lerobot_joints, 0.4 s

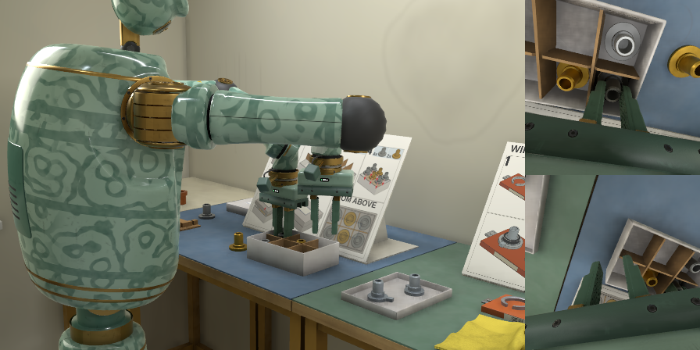R joints 97 38 -98 112 116 -98 51, 442 -143 96, 0 1 -100, -80 59 0, 29. L joints 97 13 -108 100 111 -86 132, 423 11 43, -1 0 -100, -32 95 1, 20. Torso joints 298. Base. Camera -252 -1312 471, 42 89 -19, 90 -43 0
{"right_j1.pos": 97.3, "right_j2.pos": 38.1, "right_j3.pos": -98.0, "right_j4.pos": 112.5, "right_j5.pos": 115.6, "right_j6.pos": -98.4, "right_j7.pos": 51.3, "right_grip.pos": 26, "left_j1.pos": 97.3, "left_j2.pos": 12.7, "left_j3.pos": -107.7, "left_j4.pos": 99.8, "left_j5.pos": 111.0, "left_j6.pos": -86.5, "left_j7.pos": 132.0, "left_grip.pos": 19, "t1.pos": 298.1, "forward.pos": 0.0, "left.pos": 0.0, "turn_left.pos": 0.0}

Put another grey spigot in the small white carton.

{"right_j1.pos": 97.3, "right_j2.pos": 38.1, "right_j3.pos": -98.0, "right_j4.pos": 112.5, "right_j5.pos": 115.6, "right_j6.pos": -98.4, "right_j7.pos": 51.3, "right_grip.pos": 26, "left_j1.pos": 96.9, "left_j2.pos": 12.7, "left_j3.pos": -107.8, "left_j4.pos": 99.6, "left_j5.pos": 110.3, "left_j6.pos": -86.1, "left_j7.pos": 131.9, "left_grip.pos": 11, "t1.pos": 298.2, "forward.pos": 0.1, "left.pos": 0.3, "turn_left.pos": 0.0}
